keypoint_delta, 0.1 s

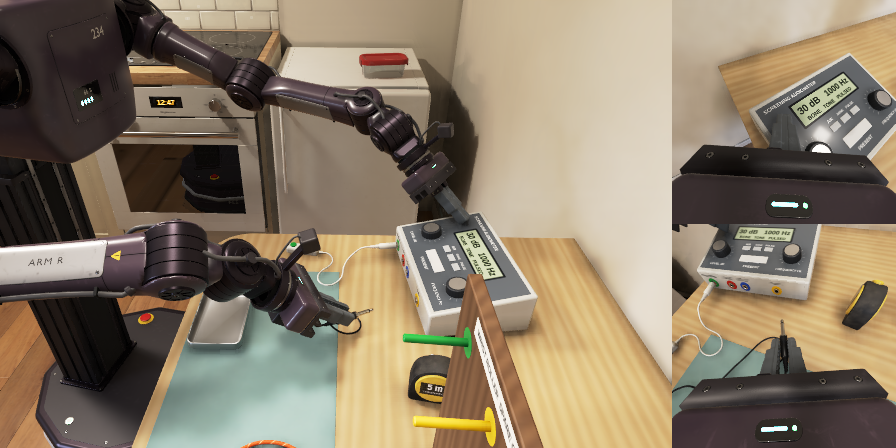R 11 528 533, 70 66 30, 39 0 -92, 11. L 240 497 762, 64 63 -44, -57 0 -82, 0. Camera 581, 0 56 83, 100 0 0

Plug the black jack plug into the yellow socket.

R521503544515500466501500484 L500506500497502497502502505
